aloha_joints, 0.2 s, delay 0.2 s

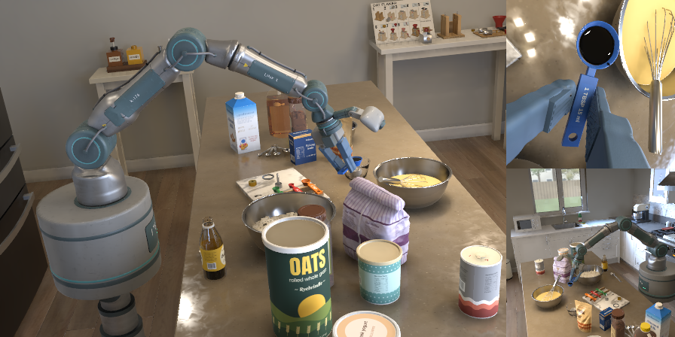R joints 4 46 75 3 36 117, 786 -46 142, 37 1 -93, 77 -55 31, 18. Torso joints 272. Base. Camera 506 -1684 853, 0 92 -39, 99 -4 -10
[0.072, 0.806, 1.313, 0.059, 0.636, 2.043, 0.20, 0.272, 0.000, 0.000, 0.000]

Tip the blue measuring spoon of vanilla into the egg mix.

[0.065, 0.903, 1.095, -0.029, 0.756, 2.247, 0.16, 0.272, 0.000, 0.000, 0.000]
